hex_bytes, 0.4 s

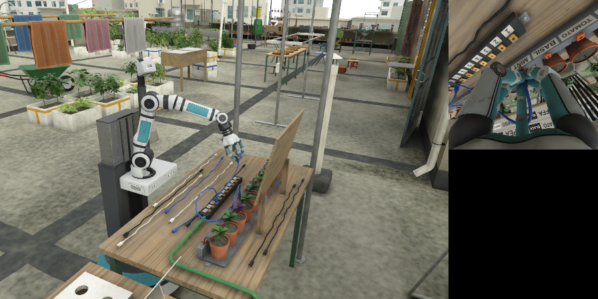R 101 819 1741, 39 89 -23, 81 -45 -38, 7, tips 0 -7 138, 9 -2 145, 9 8 143, -12 10 142, -11 -4 144. Base. Camera 983, 1 40 92, 100 -3 0

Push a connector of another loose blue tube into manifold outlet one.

825701AB77F280B7FACF4800800800800800800800800800800800800800800800800800800
